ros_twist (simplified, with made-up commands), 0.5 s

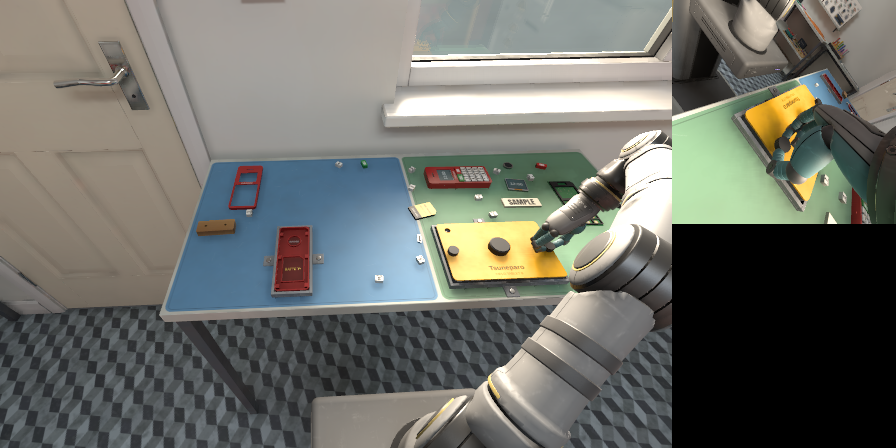R 385 -271 822, 0 0 -100, -22 97 0, 8, tips 14 23 90, 15 52 91, 6 36 62. Base. Head -3 48. Camera 19 154 1327, 67 -4 -74, -5 -100 0

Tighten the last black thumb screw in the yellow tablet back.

twist: {linear: {x: 0.000, y: -0.005, z: 0.000}, angular: {x: -0.01, y: 0.01, z: -2.08}}
gripper: {position: 0.000}
thumb: {thumb_x: 0.000, thumb_y: 0.012, thumb_z: -0.003}
index: {index_x: 0.003, index_y: -0.012, index_z: -0.005}
middle: {middle_x: 0.000, middle_y: 0.000, middle_z: -0.008}
cmd_vel: {linear: {x: 0.000, y: 0.000}, angular: {z: 0.000}}
head: {pan: 0.00, tilt: 0.00}
